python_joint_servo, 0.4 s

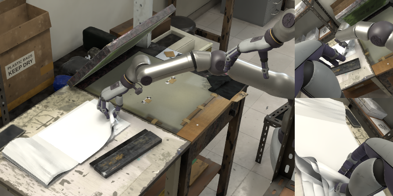R joints 0 62 45 -21 36 4, 774 -273 60, 2 4 -100, 100 5 3, 12, tips 17 38 137, 24 64 138, 6 68 138, -13 68 134. L joints -66 10 92 -31 67 39, 317 -48 426, 0 0 -100, -86 51 0, 106, tips 17 12 136, 28 -115 137, 5 -116 138, -18 -116 134. Camera 771 1292 1321, -7 -80 -60, -100 6 4
right.servo_j([-0.006, 1.077, 0.788, -0.372, 0.625, 0.077])
right.gripper.move(0.012)
right.move_thumb(0.017, 0.038, 0.137)
right.move_index(0.024, 0.064, 0.138)
right.move_middle(0.006, 0.068, 0.138)
right.move_ring(-0.013, 0.068, 0.134)
left.servo_j([-1.159, 0.168, 1.601, -0.533, 1.176, 0.685])
left.gripper.move(0.106)
left.move_thumb(0.017, 0.012, 0.136)
left.move_index(0.028, -0.115, 0.137)
left.move_middle(0.005, -0.116, 0.138)
left.move_ring(-0.018, -0.116, 0.134)

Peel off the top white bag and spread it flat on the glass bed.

right.servo_j([-0.011, 1.094, 0.726, -0.355, 0.668, 0.058])
right.move_index(0.024, 0.063, 0.138)
right.move_middle(0.005, 0.068, 0.138)
right.move_ring(-0.014, 0.068, 0.134)
